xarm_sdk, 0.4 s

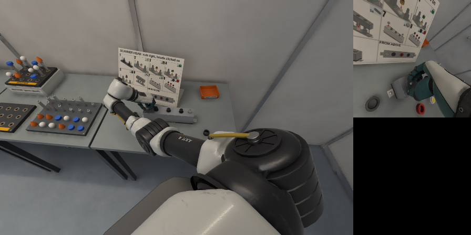R 569 -286 914, 0 0 -100, -20 -98 0, 18, tips 14 30 124, 24 63 125, 6 62 125, -10 40 63, -21 39 58. Base. Head -41 53. Camera 49 -51 1539, 45 -40 -80, -66 -75 0
arm.set_servo_cartesian([569.1, -285.6, 913.8, 179.9, 0.1, -11.3])
arm.set_gripper_position(155)
arm.move_thumb(14.2, 29.9, 124.4)
arm.move_index(23.7, 62.9, 125.2)
arm.move_middle(5.9, 62.0, 125.2)
arm.move_ring(-9.7, 40.5, 63.5)
arm.move_little(-21.1, 38.8, 57.6)
base.move(0.0, 0.0, 0.0)
head.move(-41.2, 52.8)

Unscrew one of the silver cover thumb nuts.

arm.set_servo_cartesian([569.1, -286.6, 913.3, 180.2, 0.4, 25.2])
arm.set_gripper_position(21)
arm.move_thumb(16.5, 46.1, 119.8)
arm.move_index(22.5, 54.9, 123.2)
arm.move_middle(6.1, 55.5, 122.5)
arm.move_ring(-9.6, 40.4, 58.8)
arm.move_little(-20.0, 39.8, 54.2)
base.move(0.0, -0.2, 0.0)
